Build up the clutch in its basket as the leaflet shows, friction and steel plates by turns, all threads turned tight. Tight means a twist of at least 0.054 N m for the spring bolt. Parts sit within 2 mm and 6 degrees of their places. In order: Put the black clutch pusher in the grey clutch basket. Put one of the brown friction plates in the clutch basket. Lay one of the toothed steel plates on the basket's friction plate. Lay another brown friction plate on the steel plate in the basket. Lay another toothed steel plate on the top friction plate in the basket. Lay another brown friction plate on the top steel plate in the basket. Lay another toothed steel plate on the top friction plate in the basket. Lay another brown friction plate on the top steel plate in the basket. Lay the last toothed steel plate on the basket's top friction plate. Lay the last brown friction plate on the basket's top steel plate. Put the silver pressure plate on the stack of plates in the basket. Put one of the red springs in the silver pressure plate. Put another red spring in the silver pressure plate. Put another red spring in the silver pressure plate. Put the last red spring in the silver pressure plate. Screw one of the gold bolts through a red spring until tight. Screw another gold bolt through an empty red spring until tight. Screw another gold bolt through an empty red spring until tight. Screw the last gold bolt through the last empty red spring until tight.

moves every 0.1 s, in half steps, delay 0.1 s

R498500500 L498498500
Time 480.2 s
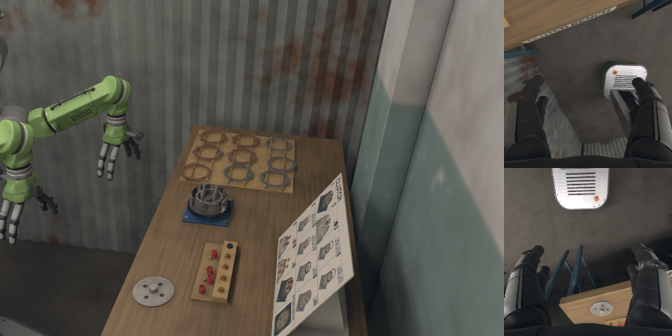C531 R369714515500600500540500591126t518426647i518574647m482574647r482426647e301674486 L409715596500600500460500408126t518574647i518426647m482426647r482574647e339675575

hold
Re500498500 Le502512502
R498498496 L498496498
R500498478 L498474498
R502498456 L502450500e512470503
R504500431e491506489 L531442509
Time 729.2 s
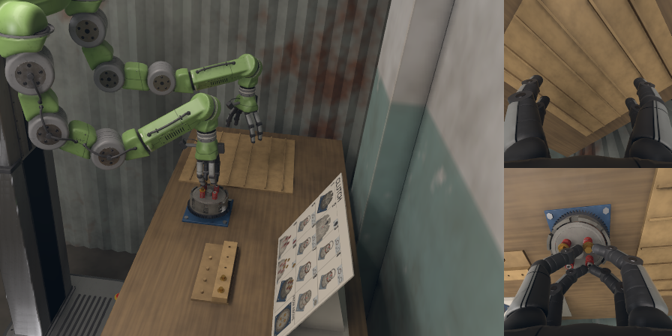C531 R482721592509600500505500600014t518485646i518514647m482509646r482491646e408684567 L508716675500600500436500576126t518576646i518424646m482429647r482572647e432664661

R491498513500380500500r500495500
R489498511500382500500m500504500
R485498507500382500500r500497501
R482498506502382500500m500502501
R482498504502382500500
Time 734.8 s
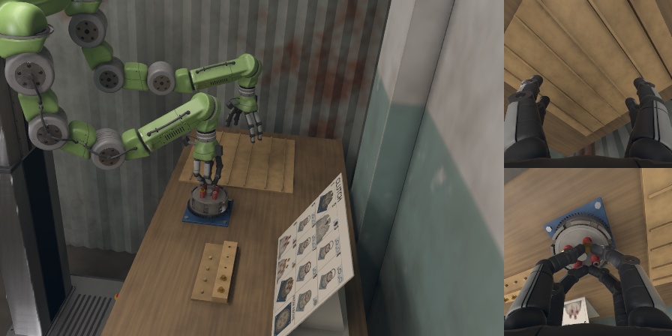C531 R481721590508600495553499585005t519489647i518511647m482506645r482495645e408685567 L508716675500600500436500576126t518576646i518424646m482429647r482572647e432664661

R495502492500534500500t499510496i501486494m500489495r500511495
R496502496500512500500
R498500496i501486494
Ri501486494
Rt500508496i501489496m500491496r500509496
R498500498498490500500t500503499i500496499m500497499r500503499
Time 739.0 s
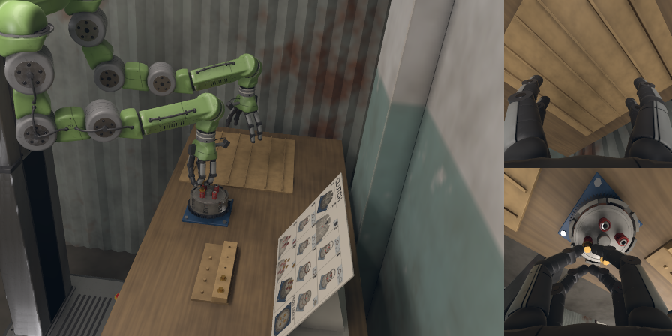C531 R474721590492599494558500418009t518487647i518512647m482507647r482493647e407662566 L508716675500600500436500576126t518576646i518424646m482429647r482572647e432665661

R496500500500518500500t500509497i500489496m500492496r500508496
R496500502500540500500t500509497i500488496m500491496r500509496
R495500506500572500500t501510496i500486494m500490495r500510495
R495500512500598500500t501511495r500511494
R497502514502610500500
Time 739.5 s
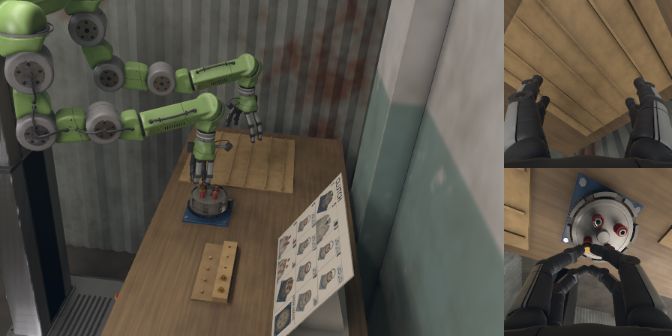C531 R474721591490600497522500402006t518489647i518511647m482506646r482494646e407663566 L508716675500600500436500576126t518576646i518424646m482429647r482572647e432665661

R499502514502612500500
R501500512500612500500
R505500512500614500500
R509500509500612500500
R511500507500612500500
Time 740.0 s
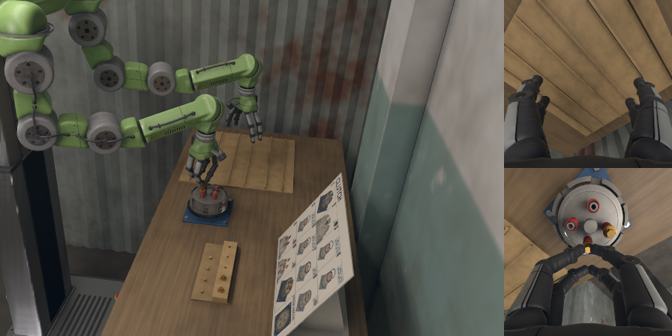C531 R475721595493600507427500432006t519489647i518511646m482506646r482495645e407671566 L508716675500600500436500576126t518576646i518424646m482429647r482572647e432665661

R512500503502612500500
R512500501502612500500
R514500497500614500500
R514500495500614500500
R511500491500612498500
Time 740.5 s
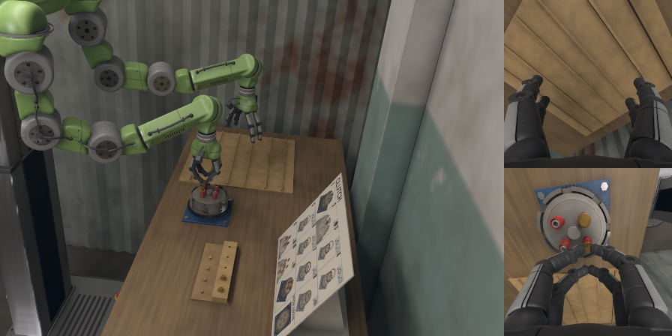C531 R479721596502600509404499529006t519489646i518511646m482506646r482495645e407678566 L508716675500600500436500576126t518576646i518424646m482429647r482572647e432665661

R509500489500612498500
R507500485500612500500
R505500484500612500500
R503500484500612500500
R498500482500612500500
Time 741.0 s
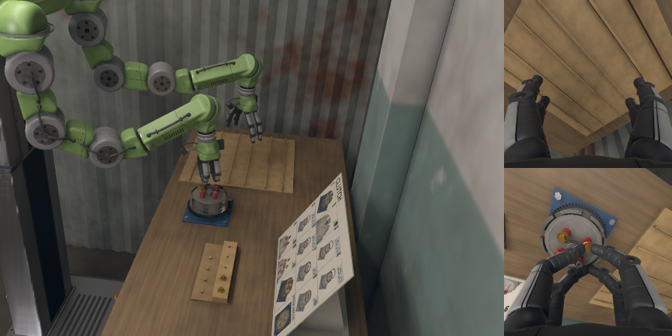C531 R482721593509600502476500597006t519490646i518511646m482506646r482495645e407683566 L508716675500600500436500576126t518576646i518424646m482429647r482572647e432665661

R496500482500612500500
R492500483498608500500
R493500487498590500500
R493500491500566500500
R496500494500534500500i501486494m500489495r500510495
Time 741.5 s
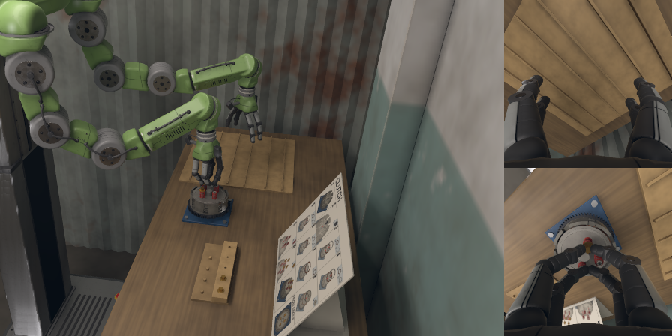C531 R481721590507600494563500577006t519490646i518511646m482506646r482495645e408685567 L508716675500600500436500576126t518576646i518424646m482429647r482572647e432665661

R498500496t499509496i501486494
Ri501486494
R498500498500500500500i501486494
Ri502486494
R498500496500498500500t500507497i501489496m500492496r500508496
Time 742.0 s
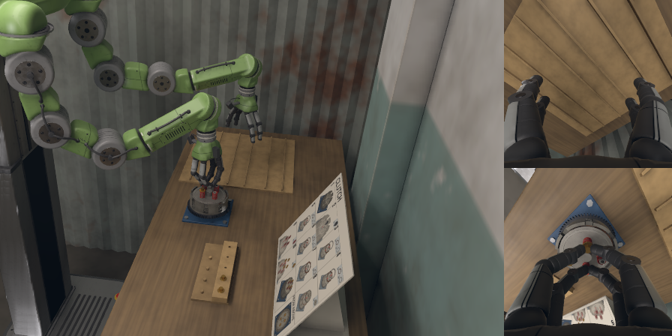C531 R481721589507600493570500571006t518490646i518511646m482506645r482494645e408685567 L508716675500600500436500576126t518576646i518424646m482429647r482572647e432665661

R500500498500490500500t500503499i500496499m500497499r500503499
R500500500500478500500t500499500i500501500m500501500r500499500
R502498502500452500500t500499500m500501500r500499500
R503498506500428500500t500498500i500502500m500502500r500498500
R503498512500404498500t500498500i500502500m500502500r500498500
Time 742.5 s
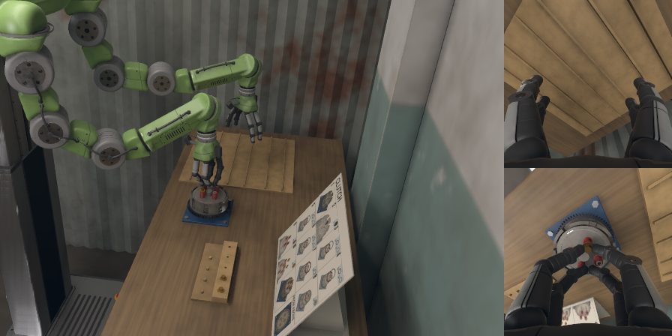C531 R481721590508600495550500587010t518488647i518513647m482507646r482493646e408685567 L508716675500600500436500576126t518576646i518424646m482429647r482572647e432665661

R499498514500390498500t500496500i500503500m500503500r500497500
R495496514500384500500t500498500m500503500
R493498513500382500500i500501500m500505500r500495500
R491498513500380500500m500505501
R489498511502382500500r500496501
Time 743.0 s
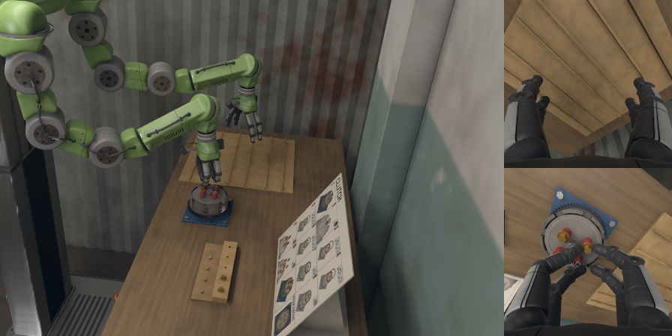C531 R481721594508600504451500587016t518485647i518516647m482512646r482488646e407683566 L508716675500600500436500576126t518576646i518424646m482429647r482572647e432665661

R487498509502382500500r500497501
R484498505500382500500
R482498502500382498500m500501500
R480500500502382500500
R482498496500382500500
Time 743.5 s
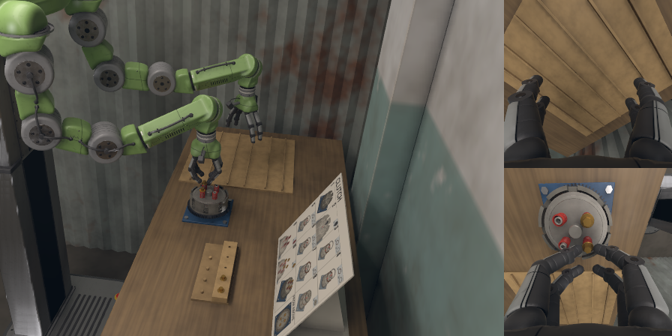C531 R478721597500600510400500497015t518485647i518516647m482515647r482485647e407679566 L508716675500600500436500576126t518576646i518424646m482429647r482572647e432665661

R483498491500382500500
R485498489500382500500
R487500487500382500500
R489500485500382500500
R492498483500380500500
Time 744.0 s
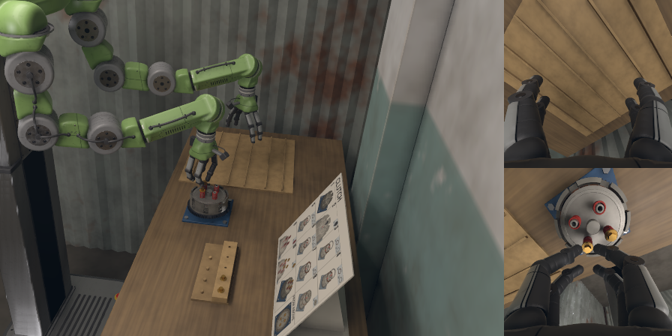C531 R474721594491600504457500410015t518485647i518516647m482515647r482485647e407671566 L508716675500600500436500576126t518576646i518424646m482429647r482572647e432665661

R496498482500382500500
R498500482500386500500
R501502486500406500500
R501500490500432500500
R501498494500464500500
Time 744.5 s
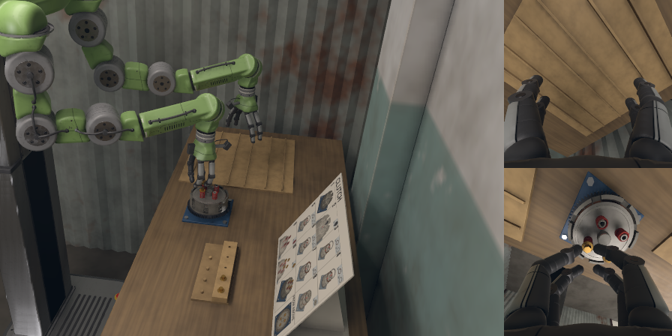C531 R474721590491599495550500414015t518485647i518516647m482515647r482485647e407664566 L508716675500600500436500576126t518576646i518424646m482429647r482572647e432665661

R500498496500488500500
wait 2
Rt500503500i500497500m500497500r500503500
Rt500506500i500494500m500495500r500505500
Rm500495500r500505500
Rt500500499i500494500m500495500r500505500
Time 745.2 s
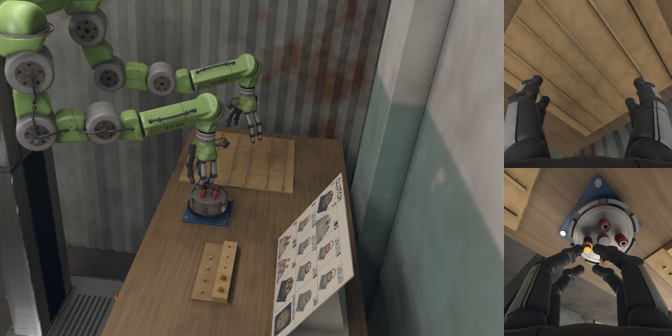C531 R474721590492599494559500419011t518487647i518514647m482513647r482487647e407663566 L508716675500600500436500576126t518576646i518424646m482429647r482572647e432665661

Ri500499499m500495500r500505500
Rm500495500r500505500
Rt500501500i500496499m500499500r500501500
Rt500505498i500491497m500495497r500505497
R496498500502502500500t500507498i500489496m500493496r500507496
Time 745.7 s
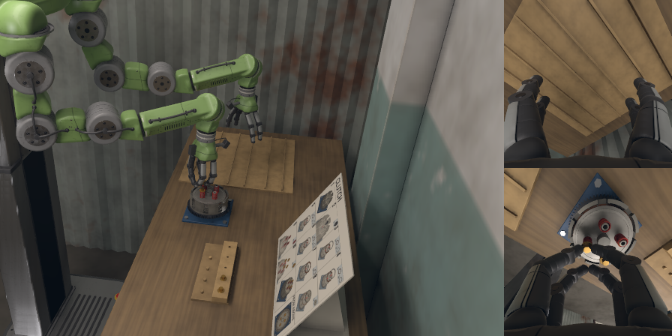C531 R474721590492599494559500419010t518486647i518512647m482508647r482493647e407663566 L508716675500600500436500576126t518576646i518424646m482429647r482572647e432665661

R494500501502518500500
R494500504500540500500t500507498i500488496m500493497r500507497
R493500509500572500500t500508497i500487495m500491496r500508496
R493500513500598500500t500509496i500487495m500490495r500510495
R495502514500610500500t500509496i500485494m500489495r500511495
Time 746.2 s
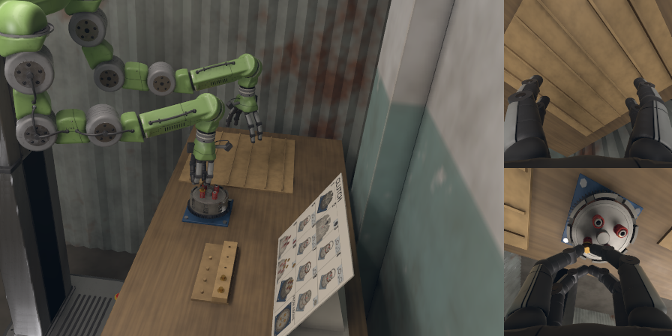C531 R474721591491600498523500403006t518488646i518510647m482506646r482494645e407665566 L508716675500600500436500576126t518576646i518424646m482429647r482572647e432665661

R499502514500612500500
R501500514502612500500
R505500512502614500500e502516498 Le504502500
R509500511502612500500 Le504494500
R511500509502612500500
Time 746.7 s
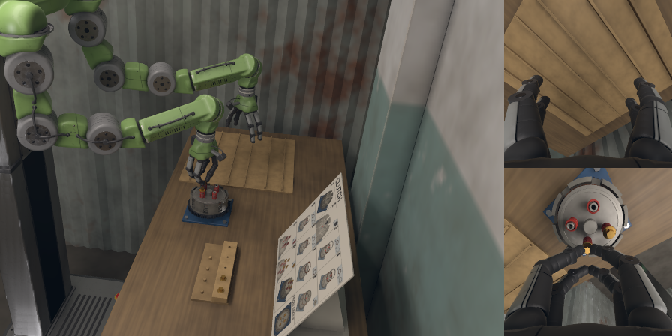C531 R475721595494600507428500431005t518488646i518510647m482506645r482494645e407671566 L508716675500600500435500576126t518576646i518424646m482429647r482572647e432665661

R512500505502614500500
R514500503500614500500
R514502499500612500500
R514500495500612500500
R513500491500614498500
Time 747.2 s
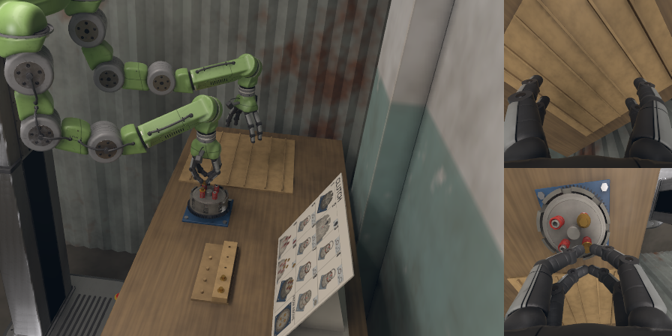C531 R479721596502600509404500527005t518489646i518510647m482506645r482494645e407678566 L508716675500600500436500576126t518576646i518424646m482429647r482572647e432664661

R511500489500614498500
R509500485500612498500
R507500483500612498500
R504502482500612498500
R500502482500612500500
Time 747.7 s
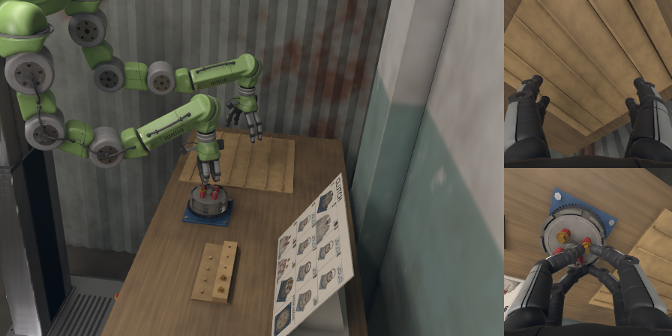C531 R482721594509600502476500597005t518489646i518510647m482506645r482494645e407683566 L508716675500600500436500576126t518576646i518424646m482429647r482572647e432664661

R496502480500612500500
R494502482498610500500
R493502485498590500500
R493500489498566500500
R495500492498536500500
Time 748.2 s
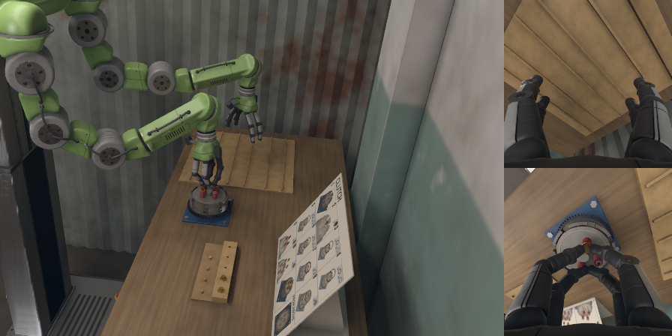C531 R481721590507600494563500578005t518489646i518510647m482506645r482494645e408685567 L508716675500600500436500576126t518576646i518424646m482429647r482572647e432664661

hold
hold
R498502496500488500500t500507497i500489495m500492496r500508496
R500500498500474500500t500502499i500496499m500497499r500503499
R500500502500452500500t500499500i500501500m500501500r500499500
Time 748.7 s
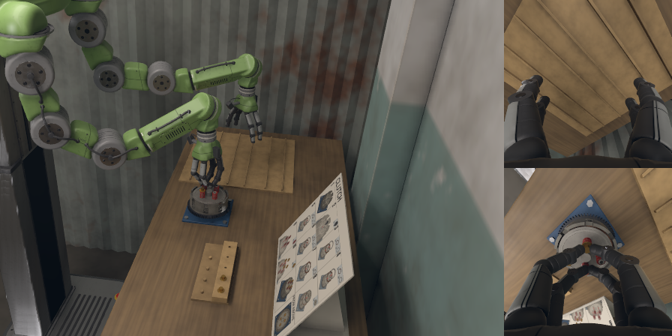C531 R481721590507600494567500574006t518489646i518510647m482506645r482494645e409685567 L508716675500600500436500576126t518576646i518424646m482429647r482572647e432664661

R503498506500426500500t500498500i500501500m500501500r500499500
R501498508500404500500t500498500i500502500m500502500r500498500
R501498512500388498500t500498500i500502500m500502500r500498500
R497498514500384498500t500498500i500502499m500503500r500497500
R493498515500382500500t500499500
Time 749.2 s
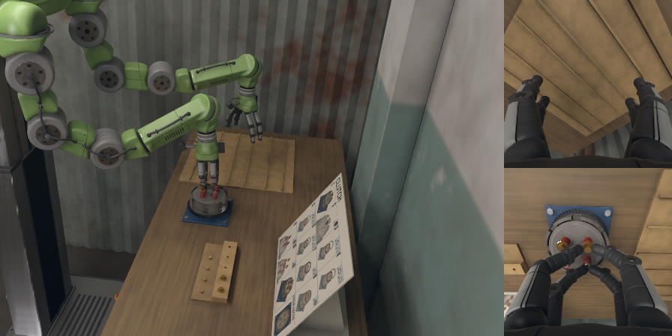C531 R482721593510600501493500600012t518485646i518514647m482509646r482492646e407684567 L508716675500600500436500576126t518576646i518424646m482429647r482572647e432664661

R491498513500382500500i500502500m500504500r500496500
R489498511500382500500m500505500r500495500
R485498509502382500500i500501500m500504501r500496501
R484498505502382500500m500503501r500497501
R482500502500382500500
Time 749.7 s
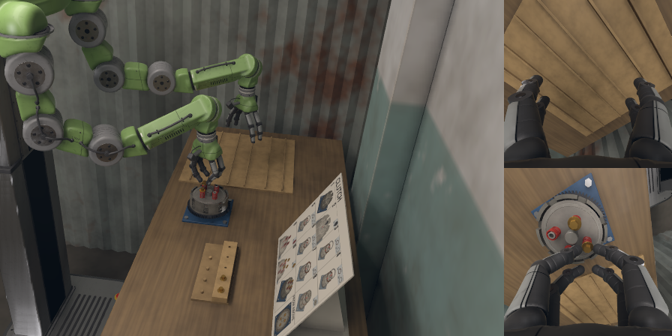C531 R479721596504600509408500540015t518485646i518516647m482514646r482486646e407681566 L508716675500600500436500576126t518576646i518424646m482429647r482572647e432664661

R482498500500382500500r500499500
R482498496500382500500
R483498491502382500500
R485498489502382500500
R487498487500382500500
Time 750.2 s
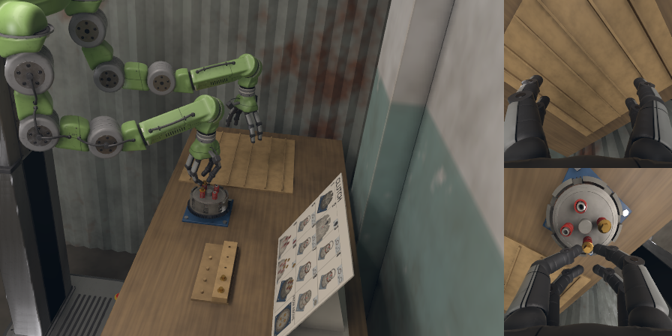C531 R475721596494599508422500437015t518485646i518516647m482515647r482485646e407674566 L508716675500600500436500576126t518576646i518424646m482429647r482572647e432664661

R489500485500382500500
R493502485500386500500
R495500486500406498500
R497498488500432500500
R497498492500464500500
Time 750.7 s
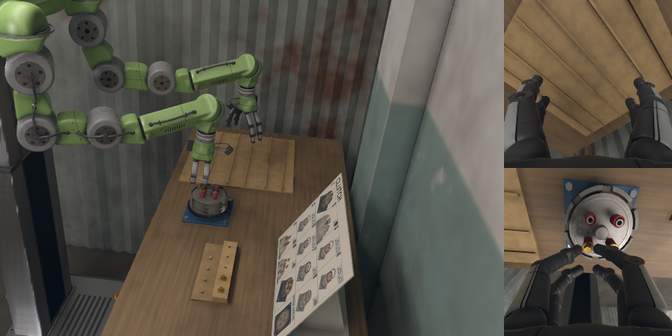C531 R473721592490600499508500400015t518485646i518516647m482515647r482485646e407667566 L508716675500600500436500576126t518576646i518424646m482429647r482572647e432664661

hold
R498500498
R498500498500500500500
hold
Rt500502500i500497500m500497500r500502500
Rt500505500i500495500m500495500r500505500
Ri500495500m500495500
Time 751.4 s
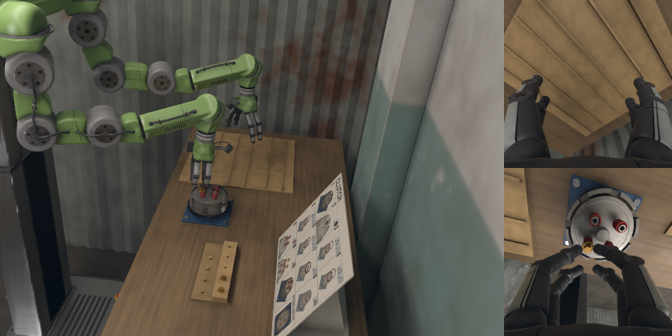C531 R473722592490600498519500402014t518485646i518515647m482515647r482485646e407666566 L508716675500600500436500576126t518576646i518424646m482429647r482572647e432664661

Rt500505500i500494500m500495500r500505500
Rt500499500i500500499m500495500r500505500
Ri500500499m500495500r500505500
Rm500495500r500505500
Rt500506498i500492497m500494497r500505497
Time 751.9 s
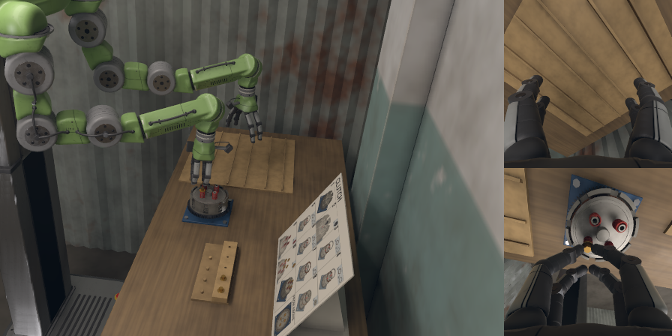C531 R473721592490600498518500402010t518487647i518513647m482507647r482492647e407666566 L508716675500600500436500576126t518576646i518424646m482429647r482572647e432664661

R498500498500502500500t500508498i500490497m500492496r500507496
R498500500500518500500i500490497r500507496
R496500504500540500500t500508497i500490496m500492495r500508496e502496498 Le502502500
R499500508502570500500t501509496i500488495m500490495r500510495
R501500510502594500500t501510496i500486495m500489495r500511495
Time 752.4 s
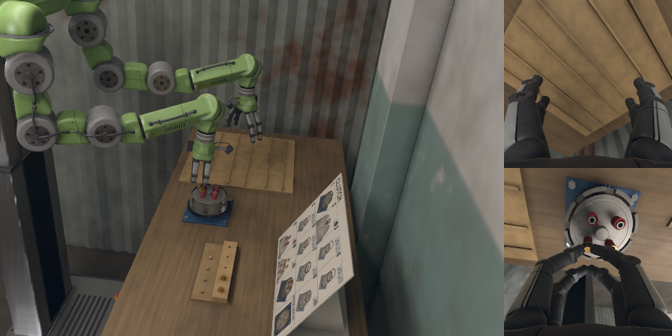C531 R473721592490600499505500400006t518489647i518511646m482505646r482493646e407666566 L507716675500600500436500576126t518576646i518424646m482429647r482572647e432664661

R503500512500608500500i500485494m500488494r500512494
R505500512500610500500t500511495i500484493m500486493r500513494
R509500509500610500500t500513494i500483492m500485492r500515493
R511500507500610500500i500482492m500484492
R512500503500610500500t500514493i500480490m500483491r500517491
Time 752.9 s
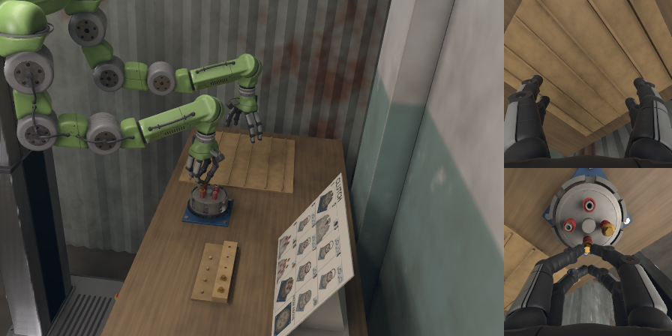C531 R475721596494600507422500438006t518489647i518510646m482505646r482494645e407672566 L508716675500600500436500576126t518576646i518424646m482429647r482572647e432664661

R514500501500610498500t500515493i500479490m500482490r500518491
R514500497500610498500t500516492i500478489m500481489r500519490
R514500495502610498500i500477488m500479489r500520489
R511500491502610500500t501517491i500475487m500478487r500521488
R511500489500610500500t501518491i500474486m500477487r500522487
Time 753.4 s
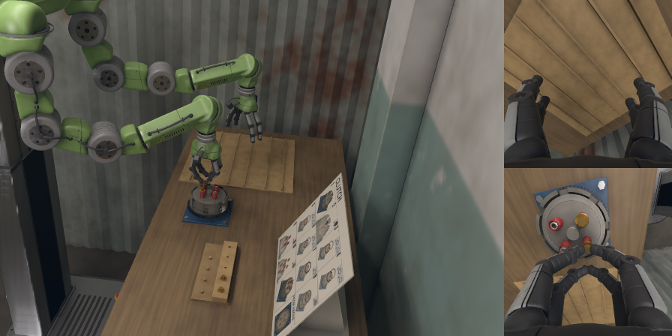C531 R479721597503600509406500534005t518489646i518510646m482505645r482494645e407679566 L508716675500600500436500576126t518576646i518424646m482429647r482572647e432665661

R509500487498610500500t501519490i500473485m500476486r500523486
R505500484498608498500t500519490i500472484m500475485r500524485
R502500482500610498500t500520489i500471483m500474484r500525485
R498500482500610498500t500521489i500470483m500473483r500526484
R496500482500608500500
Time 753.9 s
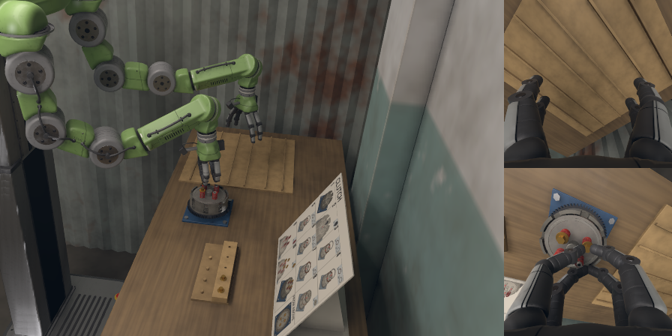C531 R482721593509600502479500598005t518490646i518511646m482505645r482495645e407683566 L508716675500600500436500576126t518576646i518424646m482429647r482572647e432665661

R494500482498604500500
R493500487498580500500
R495500490498550500500
R496500494500530500500
R496500494500522500500
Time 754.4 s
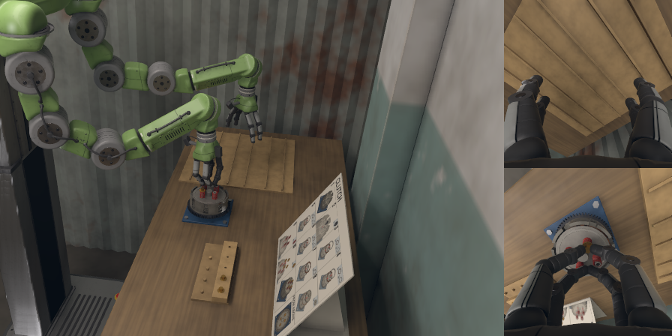C531 R481721590508600495555500583005t517490646i518511646m482505645r482495645e408685567 L508716675500600500436500576126t518576646i518424646m482429647r482572647e432665661

R498500496498512500500
R498500496
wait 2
Rt501511495i500483493m500485493r500514493
Rt500501500i500500501m500499500r500501500
Rt500499500i500501500m500501500r500499500
Rt500498500i500502500m500501500r500499500
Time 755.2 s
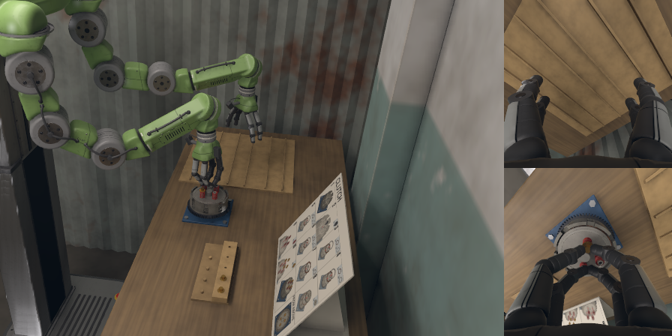C531 R481721590507600494563500578006t517489647i518511647m482505646r482494645e408685567 L508716675500600500436500576126t518576646i518424646m482429647r482572647e432664661

Rt500498499i500502499m500502499r500499499
Rt500497500i500502500r500498500
Rt501494500i500507500m500509500r500492500
Rt501496500i500507500m500510501r500491501
Rt501497500
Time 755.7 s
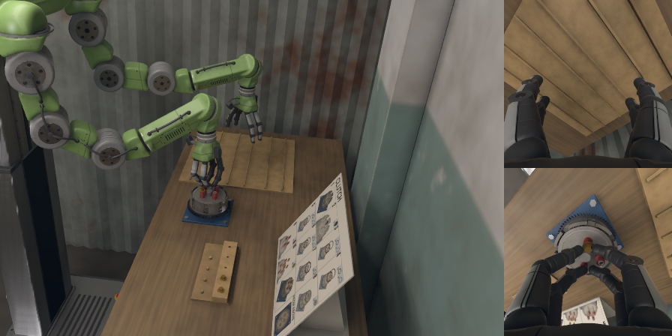C531 R481722589507600494563501577014t517485647i518515647m482509645r482490645e408685567 L508716675500600500436500576126t518576646i518424646m482429647r482572647e432664661

Ri500501500r500496501
Ri500499500
Ri500498500m500501500r500498500
Rr500499500
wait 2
R501478488502494500500
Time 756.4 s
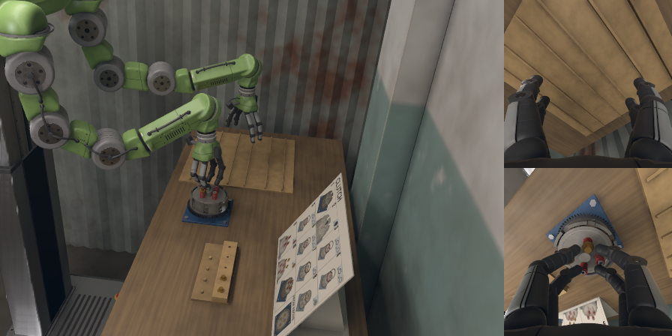C531 R481722590507600493563500577020t518482647i518518646m482518646r482482646e408685567 L508716675500600500436500576126t518576646i518424646m482429647r482572647e432665661

R506462471502484500500
R515476437500466502500
R524502406500448504500
R528514385502438504500
R530518379502434504500
